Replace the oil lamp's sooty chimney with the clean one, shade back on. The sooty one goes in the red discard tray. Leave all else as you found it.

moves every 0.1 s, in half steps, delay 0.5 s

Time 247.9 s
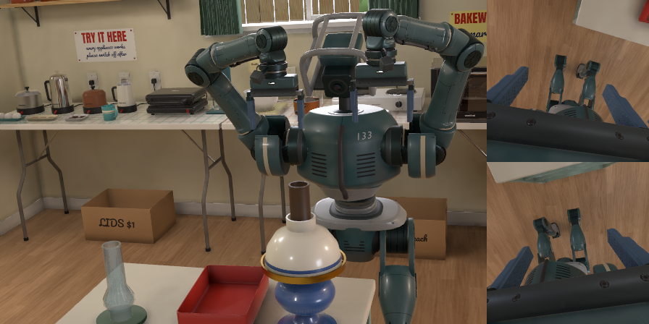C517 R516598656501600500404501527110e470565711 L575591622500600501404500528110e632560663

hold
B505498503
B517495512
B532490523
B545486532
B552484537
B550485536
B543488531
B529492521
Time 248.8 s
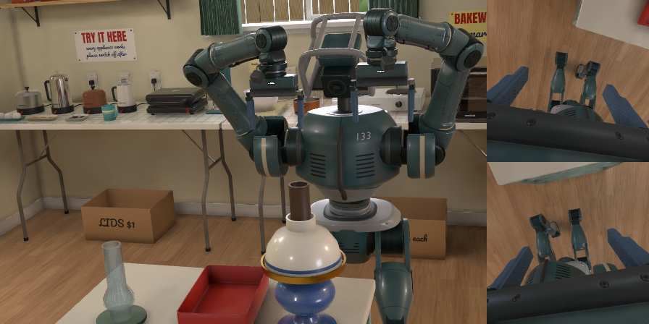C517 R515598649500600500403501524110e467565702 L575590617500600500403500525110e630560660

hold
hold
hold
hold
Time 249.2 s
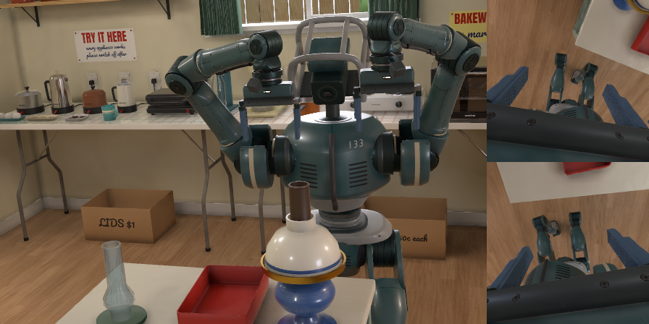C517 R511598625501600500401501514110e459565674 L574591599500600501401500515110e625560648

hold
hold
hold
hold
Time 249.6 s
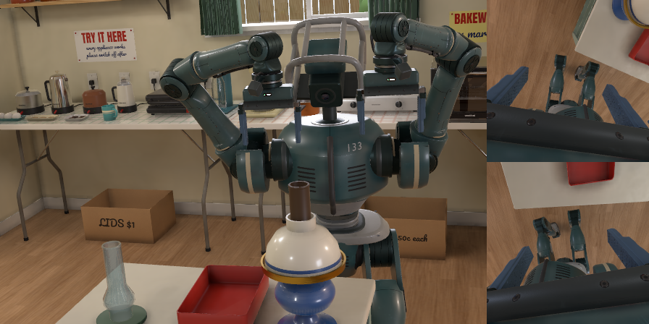C517 R512598622501600500401501513110e458565669 L575590598500600501401500513110e625560647

hold
R492498494498500500500 L492504494496502502500
R480496484496500500500 L482510488490502502500e504504492
R462494468492498502500 L466518476482504504500e506510480
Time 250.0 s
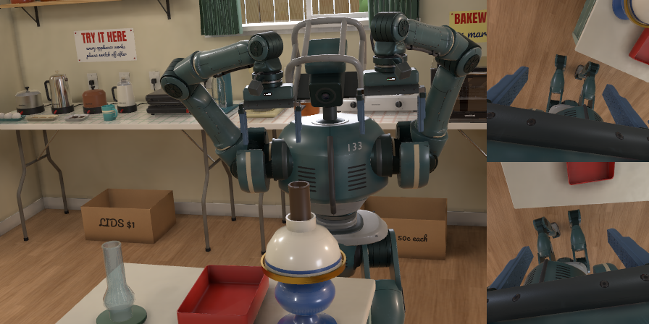C517 R512598622501600500401501513110e458565670 L575591597500600501401500513110e625560647

R446490454488498502500 L450524464474506506500e508516472
R434488444484498502500 L440530458468508508500e506520468
R428486440482498502500 L436530456466508510500e502514476
R430486440482498504500 L436530456464508510500
R438488446484498504500 L436528456464508510500
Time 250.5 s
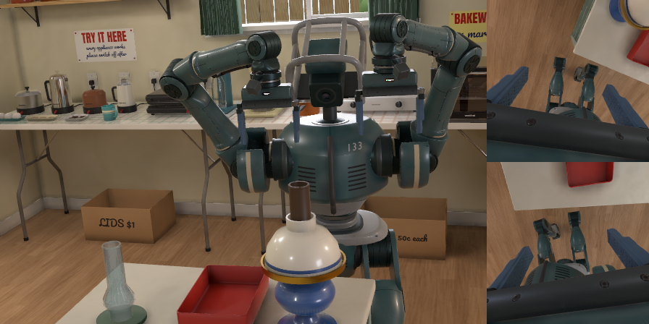C517 R509597620501600498401501513110e456566669 L572592595499600496401500514110e625561645

R454492462490498502500 L436528458464510510500
R470494476494498502500 L436530456464510510500
R486496490496500502500 L436530458464508508500
L438528458466508508500
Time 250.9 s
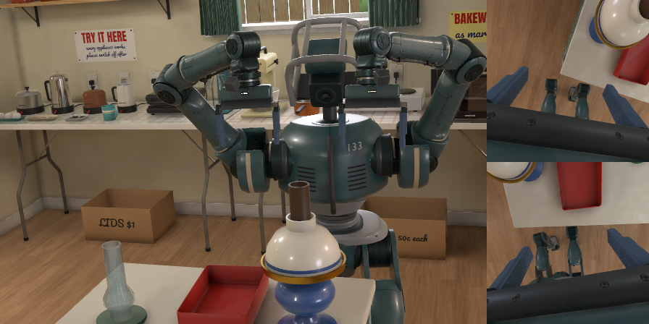C517 R495595608499599487401501511110e452570669 L560598587492596474402498520110e625563640

R500500500 L436528458466508508500e468504488
L438528458466508510500e466508484
L440526460466508510500
L444522464468508508500
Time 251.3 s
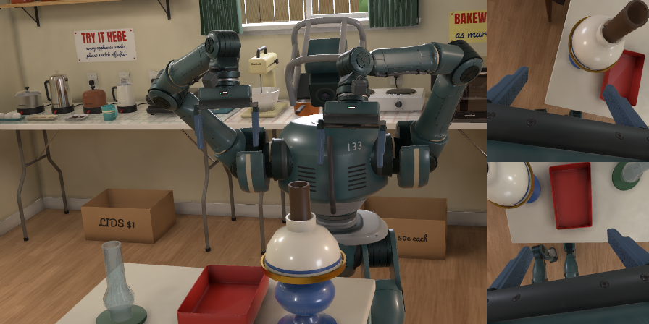C517 R486593601498598480400500509110e450571668 L546604577484585451404497527110e621563638

L458516474476506506500
L474510484486504504500e480506490
R502500500 L490504492492502502500e494506490
hold
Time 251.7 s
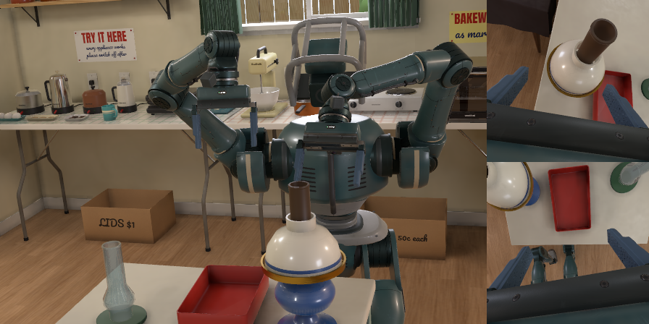C517 R486593601498598479401500510110e450572668 L533610569476570433405498532110e613564636

hold
hold
L496508490500500500468
L492518480500500500463
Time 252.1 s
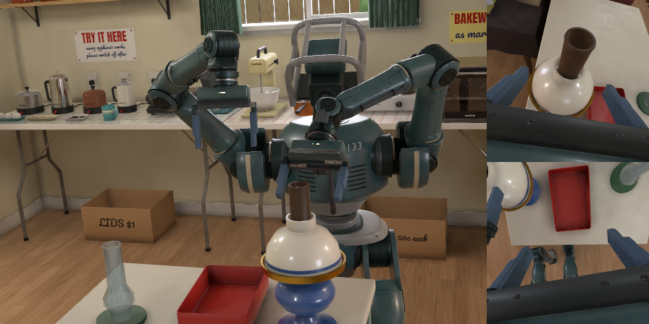C517 R486593601497598479400500510110e450571668 L525613564471558424407500536110e608565634

L486530466
L484534460
L486530464
L490520474
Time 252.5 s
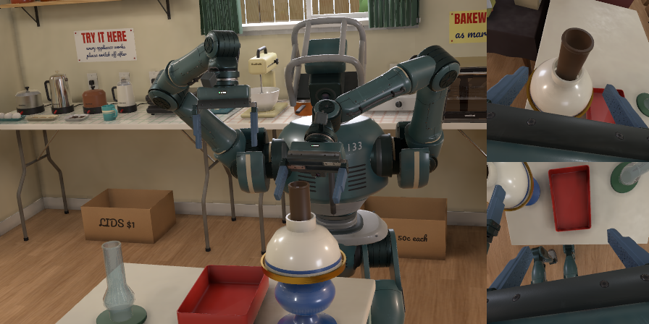C517 R486593601497598479400500510110e450571668 L525614563470557423407500536106e608565634

L494510488
hold
L500500500
L500500500500500500478
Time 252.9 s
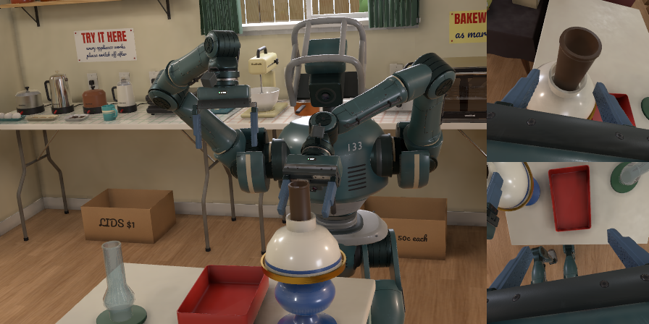C517 R486593601498598479400500510110e450571668 L522620556471557424407500536073e604569629

hold
hold
hold
L500500500
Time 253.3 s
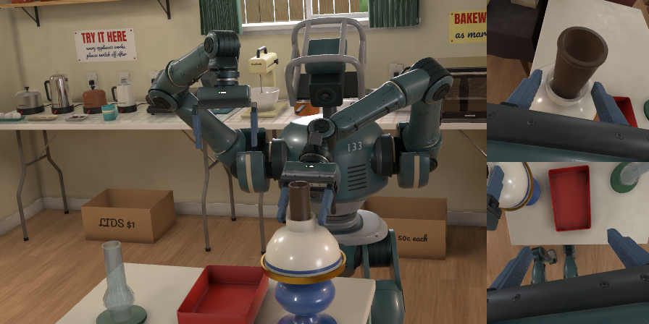C517 R486593601498598479400500510110e450571668 L521621554470557423407500536073e602571628

hold
hold
L500500500500500500490
hold
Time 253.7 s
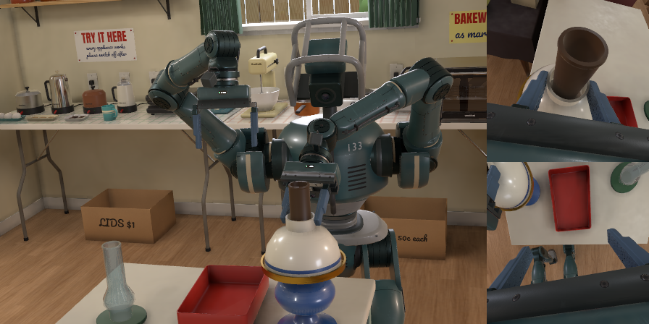C517 R486593601498598479400500510110e450571668 L521621554470557423407500536057e602571628

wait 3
L500486500
L500470500
L500440498
L500418500
L500398500
L500388500e498486516
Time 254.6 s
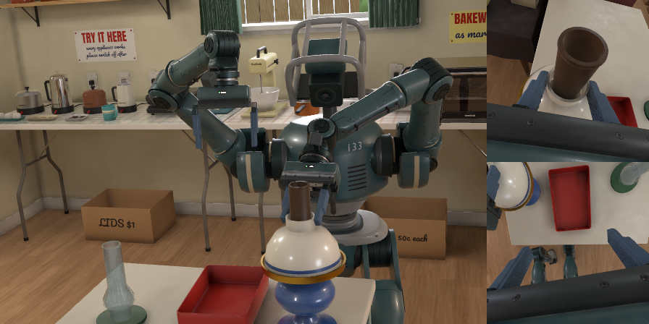C517 R486593601498598479400500510110e450571668 L521621554471558424407500536057e602571628

L504382502
L508386510
L520394526
L534408546
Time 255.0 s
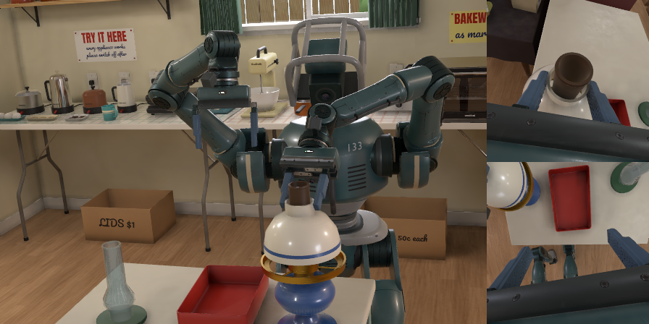C517 R486593601498598479400500510110e450571668 L521608554471558424407500536057e604569629

L550432566498502502500
R502500498500500500466 L562456580498504502500e578472550
R510500490496498500500 L568482588500506500500
R522502476492494500500 L568496590e594498532
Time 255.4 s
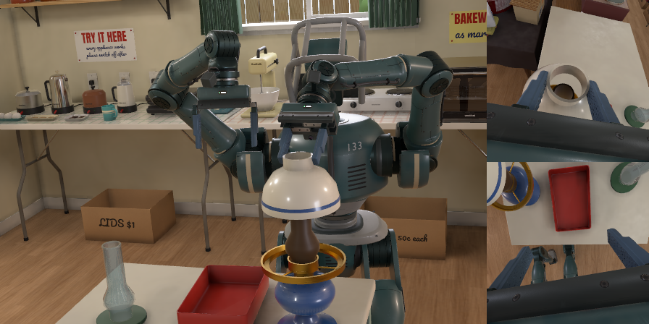C517 R486593601498598479400500510110e450571668 L522585555470558424407500537057e604566633

R542504454486490498500e522492482 L568502592502504500500e596518508
R560506434480486498500 L570502590502504500500e592532494
R572506422476482498500 L570502590500504500500e584538492
R576508418474480500500 L568500588500504500500e576538498
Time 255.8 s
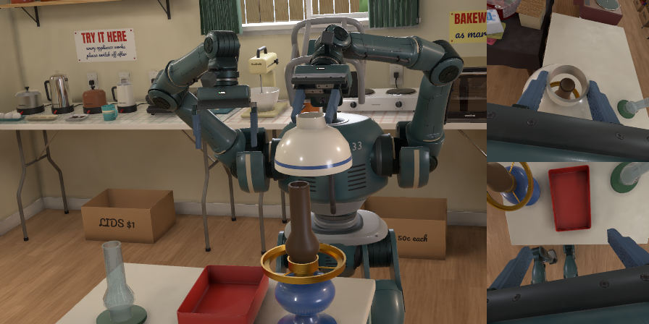C517 R487593600498598479400500510101e450571668 L535572572468557424408500539057e619561642

R576510416474482498500 L566500586500504500500e568534506
R576512416474482498500 L562500580502504500500e558530508
R574518414474482498500 L546500562e540524502
R568526416476484500500 L528502538502502500500e524516500
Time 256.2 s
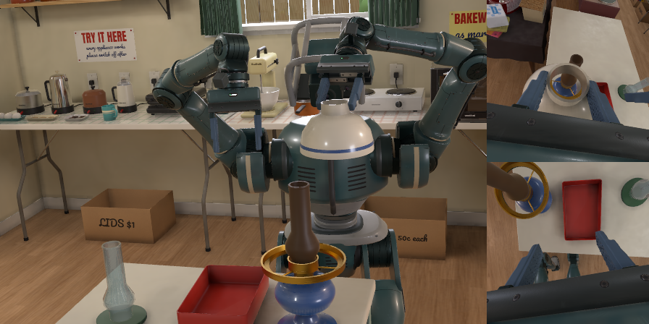C517 R496594590501595468400501502076e456570662 L548572589466557425409500541057e638566643

R550538426484488498500 L512502516
R534546440490494498500
R518540458
R508530474
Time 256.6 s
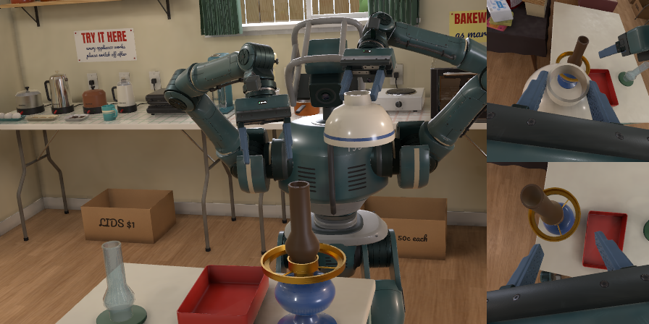C517 R512596572507588453401501488076e464571652 L561572606464557426410500544057e650572644

R502516488498498500500
hold
R498500500500500500500
hold
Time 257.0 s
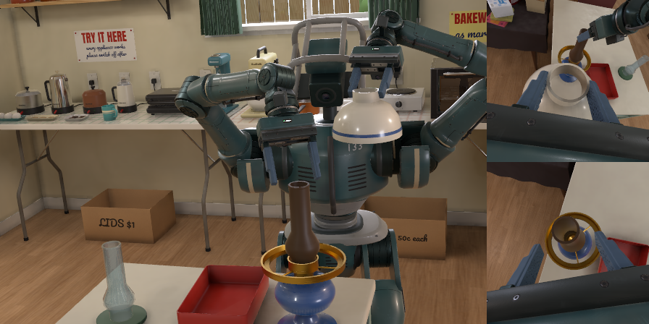C517 R522604558511582444402500481076e469575644 L564572609464558427411500545057e651573644

hold
R500504496500500500479
R498506492
R498510488
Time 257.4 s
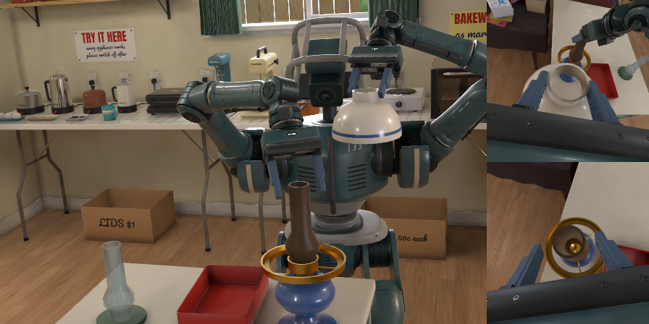C517 R522607555511582444402500481076e469576643 L564572609464558427411500545057e651573644

R500510490
R500508494
hold
hold
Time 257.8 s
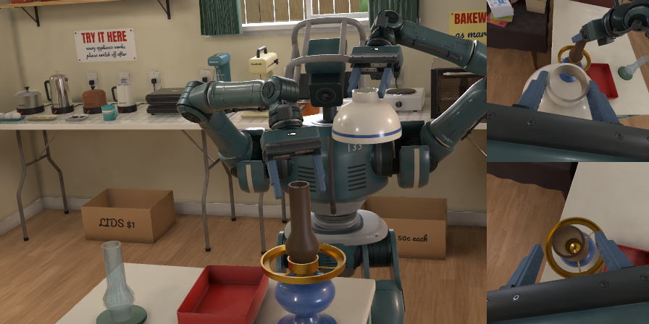C517 R522608555511582444402500481071e470576643 L564572609464558427411500545057e651573644

R500500500500500500479
hold
hold
hold
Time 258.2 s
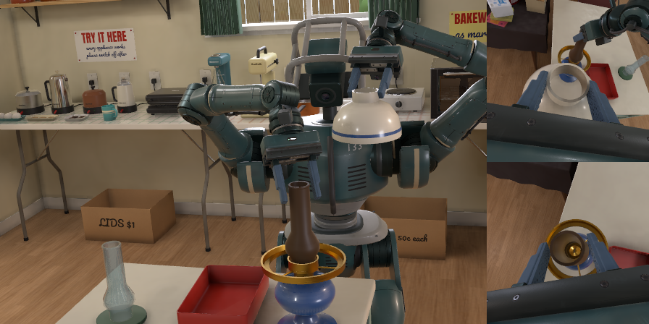C517 R522609553511582444402500481055e470577642 L564573609464558427411500545057e651573644

hold
R500500500500500500492
hold
hold
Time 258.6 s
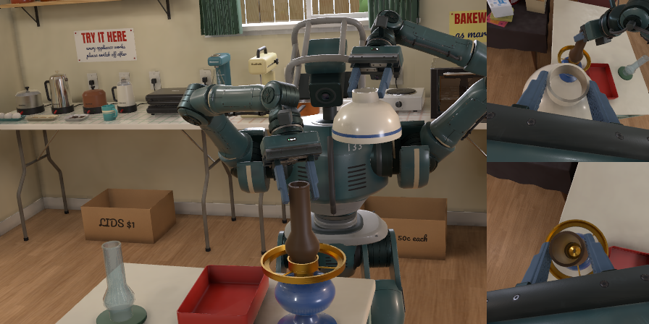C517 R522609553511582444402500481040e470577642 L564573609464558427411500545057e651573644

R500486500
R500470500
R500448502
R494436508500502500500
R472432524498508500500
R448440544498512500500e472472546
R426474562500516500500e444478560
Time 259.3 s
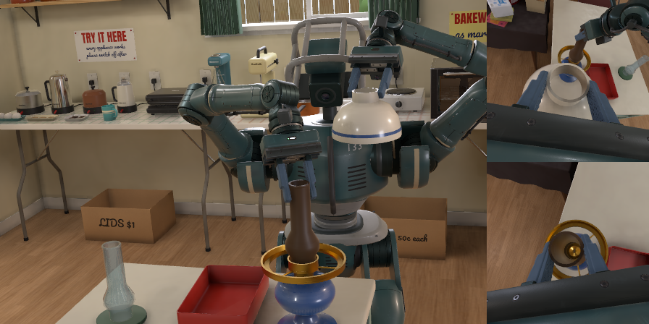C517 R522607553511582444402500481039e471577642 L564573609464558427411500545057e651573644

R418512570500518500500e424490566
R418542570502518500500e416504566
R420552570502518500500e420512564
R426562566502518500500
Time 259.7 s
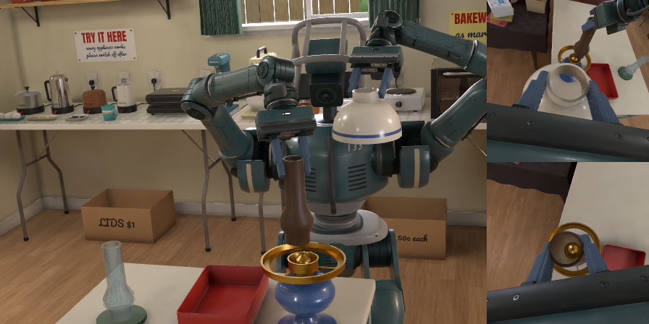C517 R517594557508582443401500485039e470573646 L564573609464558427411500545057e651573644

R432570560502516500500e424540546
R442578552502512500500e432548534
R452580542500510500500
R462584534500508500500
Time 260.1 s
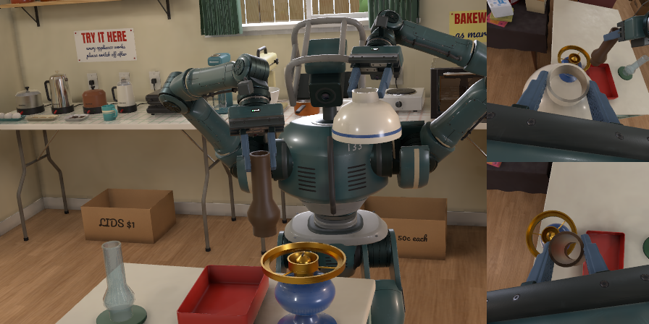C517 R500600572501582442400500498039e454573660 L564572609463558427411500545057e651573644

R472586526502506500500e460548508
R482590516502504500500e468548496
R490590510
R496574506
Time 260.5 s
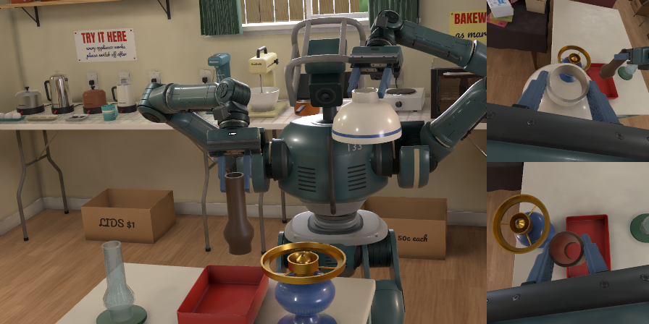C517 R487616583495582443400500508039e439581669 L564573609464558427411500545057e651573644

R500558504
R500540502
R500528500
R500514500
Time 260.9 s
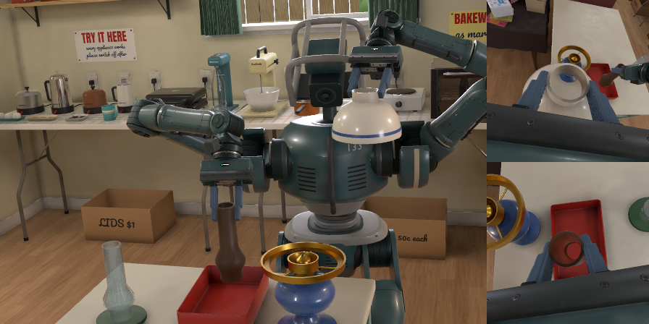C517 R483634587493582443401500511039e432591670 L564573609464558427411500545057e651573644

hold
hold
hold
R500502500500500500512
